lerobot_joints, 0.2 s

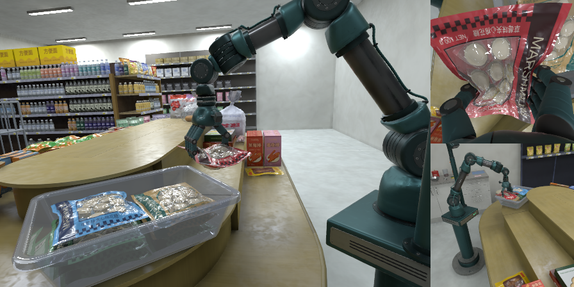R joints -39 28 93 1 59 -36, 465 363 352, 0 0 -100, 25 97 0, 88, tips 0 -55 144, 35 53 147, 12 51 147, -12 52 147, -35 51 147. Camera -166 800 534, 79 -58 -20, -60 -80 -4
{"j1.pos": -39.4, "j2.pos": 27.8, "j3.pos": 93.2, "j4.pos": 0.6, "j5.pos": 58.9, "j6.pos": -36.5, "grip.pos": 70, "thumb_x.pos": 0.0, "thumb_y.pos": -54.7, "thumb_z.pos": 144.0, "index_x.pos": 34.5, "index_y.pos": 52.9, "index_z.pos": 146.6, "middle_x.pos": 11.5, "middle_y.pos": 50.5, "middle_z.pos": 146.7, "ring_x.pos": -11.5, "ring_y.pos": 51.9, "ring_z.pos": 147.0, "little_x.pos": -34.5, "little_y.pos": 51.3, "little_z.pos": 147.0}

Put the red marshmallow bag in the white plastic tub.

{"j1.pos": -43.8, "j2.pos": 32.1, "j3.pos": 86.7, "j4.pos": -0.3, "j5.pos": 61.1, "j6.pos": -37.3, "grip.pos": 67, "thumb_x.pos": 0.0, "thumb_y.pos": -51.9, "thumb_z.pos": 144.3, "index_x.pos": 34.5, "index_y.pos": 51.6, "index_z.pos": 146.7, "middle_x.pos": 11.5, "middle_y.pos": 50.8, "middle_z.pos": 147.4, "ring_x.pos": -11.5, "ring_y.pos": 51.7, "ring_z.pos": 147.3, "little_x.pos": -34.5, "little_y.pos": 50.5, "little_z.pos": 147.1}
